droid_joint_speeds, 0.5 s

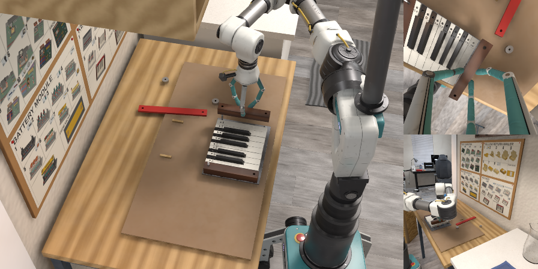R joints 106 76 -92 134 -83 94 -20, 328 -253 103, 0 0 -100, -20 -98 0, 30, tips 0 -26 200, 16 10 198, -16 10 198. Torso joints 282. Base. Camera 419 1043 1513, 3 -64 -77, -100 -3 -1

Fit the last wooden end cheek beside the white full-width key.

[-0.03, 0.03, -0.01, 0.01, -0.03, -0.04, -0.02, 0.92, 0.000, 0.000, 0.000, 0.000, 0.000, 0.000, 0.000, 0.000, 0.000, 0.000, 0.000, 0.000, 0.000]
